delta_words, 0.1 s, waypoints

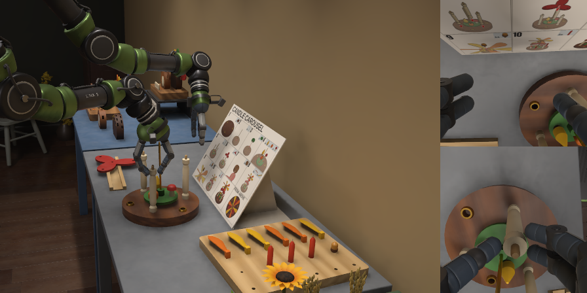R -173 520 1330, -1 100 -1, -98 -1 -20, 23, tips 0 -20 145, 12 19 146, -12 20 146. L -52 498 1581, 0 100 -3, 20 -3 -98, 75, tips 0 47 145, 12 -46 147, -12 -45 147. Base. Camera 685, 1 32 95, 100 -3 0

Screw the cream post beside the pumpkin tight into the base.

R down 1 tipaway 1 ccw 24 close 3t500501500i500499500m500499500 L right 0 open 1t500501500i500500500m500501500 B500500500
